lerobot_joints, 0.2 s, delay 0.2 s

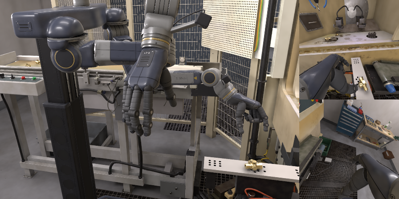R joints -9 92 58 81 -100 -94 36, 446 -492 1237, 16 8 -98, -33 -94 -13, 96, tips 15 -12 123, 21 106 124, 4 106 125, -13 107 122, -28 104 102. L joints -46 58 48 51 152 45 -149, 694 -115 1023, 20 -53 -82, -97 -24 -8, 45, tips 15 -6 124, 15 -88 126, 6 -44 74, -10 -41 66, -21 -39 60. Torso joints 673. Camera 556 -975 1480, -24 89 -39, 97 25 -3
{"right_j1.pos": -8.8, "right_j2.pos": 92.4, "right_j3.pos": 58.0, "right_j4.pos": 81.5, "right_j5.pos": -99.5, "right_j6.pos": -93.9, "right_j7.pos": 35.6, "right_grip.pos": 100, "right_thumb_x.pos": 14.9, "right_thumb_y.pos": -12.0, "right_thumb_z.pos": 123.1, "right_index_x.pos": 21.1, "right_index_y.pos": 105.6, "right_index_z.pos": 124.2, "right_middle_x.pos": 3.9, "right_middle_y.pos": 106.3, "right_middle_z.pos": 125.3, "right_ring_x.pos": -12.6, "right_ring_y.pos": 106.7, "right_ring_z.pos": 121.6, "right_little_x.pos": -28.2, "right_little_y.pos": 104.4, "right_little_z.pos": 102.2, "left_j1.pos": -45.8, "left_j2.pos": 58.5, "left_j3.pos": 47.5, "left_j4.pos": 51.3, "left_j5.pos": 152.1, "left_j6.pos": 45.2, "left_j7.pos": -149.3, "left_grip.pos": 46, "left_thumb_x.pos": 14.8, "left_thumb_y.pos": -5.9, "left_thumb_z.pos": 124.5, "left_index_x.pos": 15.0, "left_index_y.pos": -87.5, "left_index_z.pos": 125.7, "left_middle_x.pos": 6.0, "left_middle_y.pos": -43.6, "left_middle_z.pos": 73.8, "left_ring_x.pos": -9.8, "left_ring_y.pos": -40.5, "left_ring_z.pos": 65.6, "left_little_x.pos": -21.4, "left_little_y.pos": -38.7, "left_little_z.pos": 59.9, "t1.pos": 673.4}

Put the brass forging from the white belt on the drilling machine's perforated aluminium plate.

{"done": true}
